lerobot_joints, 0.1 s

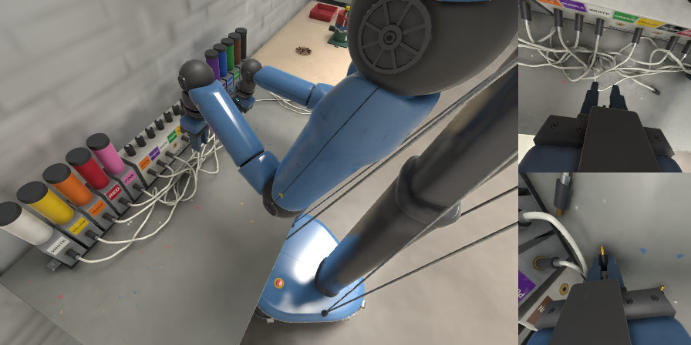R joints -2 3 92 3 -77 95, 526 -187 860, 31 7 -95, -95 6 -30, 14. L joints -19 7 112 -3 -112 20, 465 93 985, 14 0 -99, 3 -100 0, 24. Torso joints 775. Base. Camera 99 460 1507, 25 -55 -80, -88 -47 5
{"right_j1.pos": -2.1, "right_j2.pos": 3.3, "right_j3.pos": 92.0, "right_j4.pos": 3.2, "right_j5.pos": -77.4, "right_j6.pos": 95.0, "right_grip.pos": 15, "left_j1.pos": -19.2, "left_j2.pos": 6.8, "left_j3.pos": 112.4, "left_j4.pos": -2.9, "left_j5.pos": -111.6, "left_j6.pos": 20.0, "left_grip.pos": 26, "t1.pos": 775.0, "forward.pos": 0.0, "left.pos": 0.0, "turn_left.pos": 0.0}

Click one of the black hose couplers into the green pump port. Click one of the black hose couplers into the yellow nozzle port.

{"right_j1.pos": -2.2, "right_j2.pos": 3.3, "right_j3.pos": 92.5, "right_j4.pos": 2.6, "right_j5.pos": -79.3, "right_j6.pos": 95.1, "right_grip.pos": 0, "left_j1.pos": -20.1, "left_j2.pos": 7.0, "left_j3.pos": 111.8, "left_j4.pos": -3.0, "left_j5.pos": -111.5, "left_j6.pos": 17.8, "left_grip.pos": 26, "t1.pos": 775.0, "forward.pos": 0.0, "left.pos": 0.0, "turn_left.pos": 0.0}
